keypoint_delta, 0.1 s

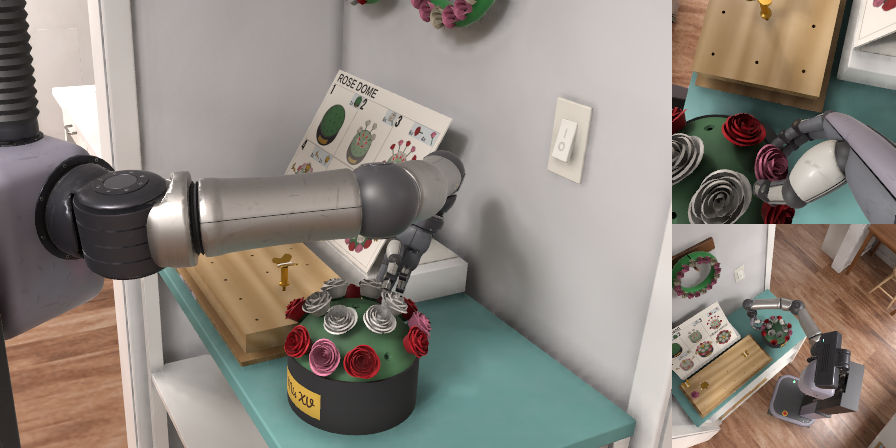R 84 546 1032, -35 56 -75, -12 77 63, 36, tips 12 11 104, 20 59 106, 5 60 105, -8 36 47. Base. Camera 1503, 1 39 92, 100 -3 0

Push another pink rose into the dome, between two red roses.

R500501499500496497499503502t500498500i500503500m500502500r500499501 B500500500
